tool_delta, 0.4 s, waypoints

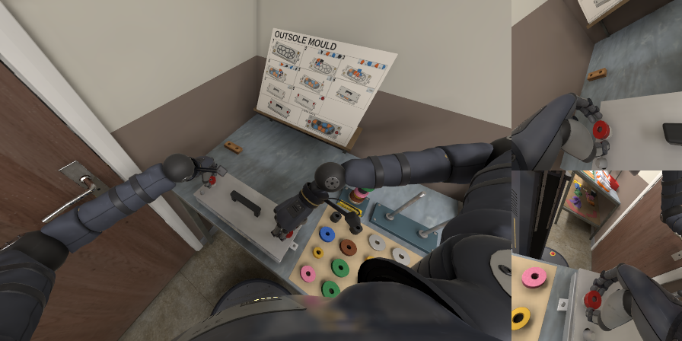R 99 546 189, 0 100 1, -86 1 -50, 26, tips 14 26 124, 24 67 125, 6 67 125, -10 42 56, -22 42 51. L -167 542 383, 1 100 0, -9 0 -100, 39, tips 15 -20 125, 24 -73 125, 6 -74 125, -10 -40 66, -21 -39 59. Base. Head -14 52. Camera 631, 0 79 62, 100 0 0

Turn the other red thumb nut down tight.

R502501500499500542485t503512497i499493498m500496499r500500500l500500500 L500500502500499462499t500500500m500501500r500500500l500500500 B500500500 E500500
